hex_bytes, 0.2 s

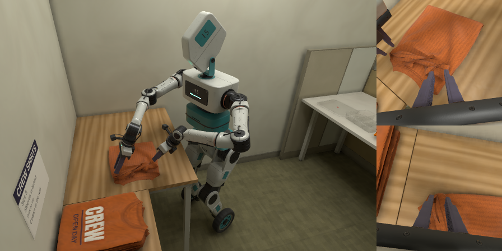R -365 917 1043, -40 91 -12, -28 0 96, 29. L -158 895 1118, -52 82 26, 54 8 84, 24. Base. Camera 1771, 1 52 85, 100 -2 0

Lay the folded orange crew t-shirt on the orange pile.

81D8237CE7F77DE7FAC6F81B8088088AE7EC6B6D52800800800
